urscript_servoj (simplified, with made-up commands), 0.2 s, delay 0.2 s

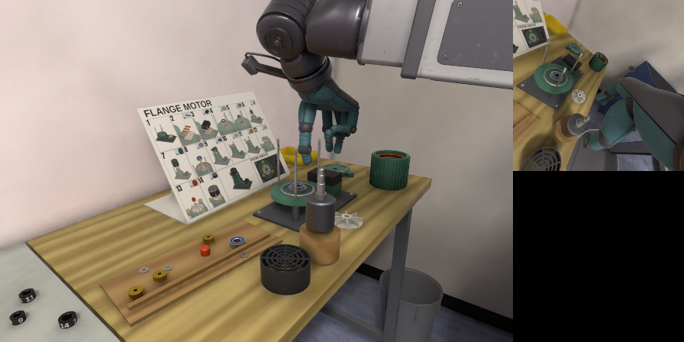R joints -12 97 29 -37 -106 100, 548 -9 1033, 0 0 -100, -11 -99 0, 68, tips 15 6 122, 24 90 123, 7 89 123, -9 32 79, -18 32 70. Torso joints 667. Base. Camera 296 501 1194, 58 -74 -33, -80 -60 -4
servoj([-0.2031, 1.6994, 0.029, -0.6414, -1.8573, 1.7454])
rq_move(69)
set_thumb([0.015, 0.006, 0.122])
set_index([0.024, 0.090, 0.123])
set_middle([0.007, 0.089, 0.123])
set_ring([-0.009, 0.032, 0.079])
set_little([-0.018, 0.032, 0.070])
set_torso([0.667])
set_base([0.000, 0.000, 0.0000])

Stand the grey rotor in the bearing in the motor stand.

servoj([-0.2033, 1.6795, 0.029, -0.6338, -1.8502, 1.7672])
rq_move(68)
set_ring([-0.009, 0.031, 0.078])
set_little([-0.018, 0.033, 0.070])
